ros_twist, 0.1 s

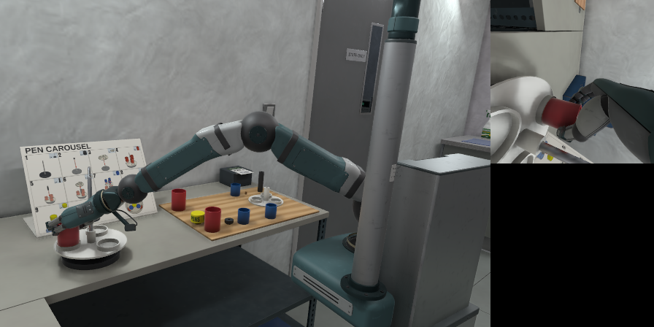R 584 608 105, 78 10 -61, -13 99 0, 50, tips 14 15 124, 21 80 126, 5 81 125. Camera -502 788 564, 80 -55 -24, -55 -83 7

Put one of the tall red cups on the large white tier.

twist: {linear: {x: 0.000, y: 0.000, z: 0.000}, angular: {x: 0.00, y: 0.00, z: 0.00}}
gripper: {position: 0.036}
thumb: {thumb_x: -0.009, thumb_y: -0.040, thumb_z: 0.010}
index: {index_x: 0.000, index_y: 0.030, index_z: 0.008}
middle: {middle_x: -0.003, middle_y: 0.020, middle_z: 0.008}
